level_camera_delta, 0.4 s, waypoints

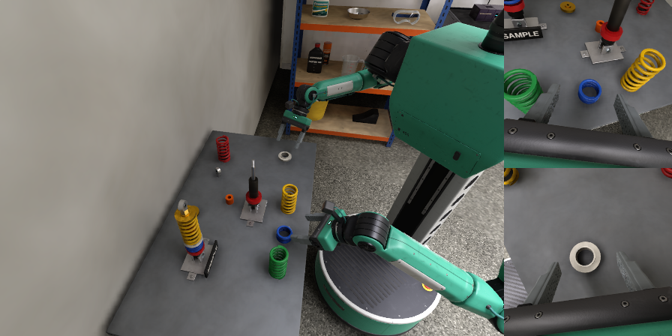R 138 755 923, -37 80 -47, -80 -1 61, 78. L 136 699 463, -64 61 47, 59 0 81, 76. Base. Camera 1584, -1 70 71, 100 2 0

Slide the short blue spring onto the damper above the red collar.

R500500500500500500500 L478571530496502494500 B500500500
